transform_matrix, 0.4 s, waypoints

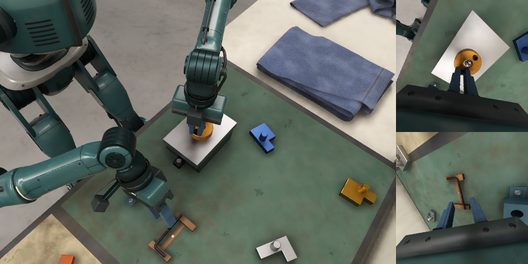R 580 -164 50, 50 0 -87, -87 0 -50, 36. L 507 37 92, 1 0 -100, 92 40 1, 9. Base. Camera 739 -323 746, -29 46 -84, 78 62 7
right matrix: 0.001 -0.866 0.500 0.580 -1.000 0.000 0.003 -0.164 -0.003 -0.500 -0.866 0.050; gripper: 0.036
left matrix: -0.399 0.917 0.008 0.507 0.917 0.399 -0.003 0.037 -0.006 0.006 -1.000 0.092; gripper: 0.009
base: 0.000 0.000 0.000

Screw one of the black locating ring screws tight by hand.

left matrix: 0.535 0.845 0.010 0.508 0.845 -0.535 -0.003 0.035 0.002 0.010 -1.000 0.093; gripper: 0.000
